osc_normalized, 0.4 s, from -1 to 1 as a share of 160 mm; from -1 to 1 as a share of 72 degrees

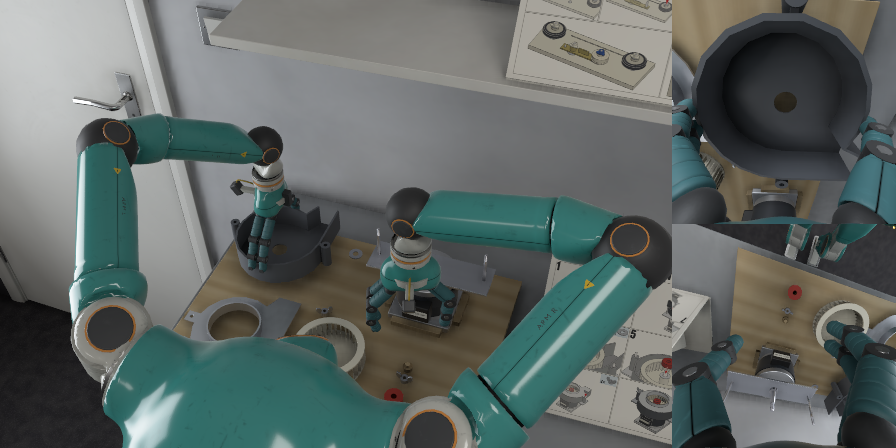R 318 -95 212, 0 1 -100, -34 94 1, 92, tips 0 -55 146, 12 54 147, -12 54 147. L 524 257 85, 0 0 -100, 100 1 0, 126, tips 0 88 137, 12 -92 135, -12 -92 135. Base. Camera -441 -353 1207, 64 32 -70, 39 -92 -6

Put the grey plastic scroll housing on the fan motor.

[0.000, 0.000, 0.000, 0.000, 0.000, 0.000, -0.22, 0.000, 0.068, 0.003, 0.000, -0.057, 0.003, 0.000, -0.057, 0.003, 0.001, 0.002, 0.276, 0.000, 0.000, 0.000, -1.00, 0.000, 0.000, 0.000, 0.000, 0.000, 0.000, 0.000, 0.000, 0.000, 0.000, 0.000, 0.000]
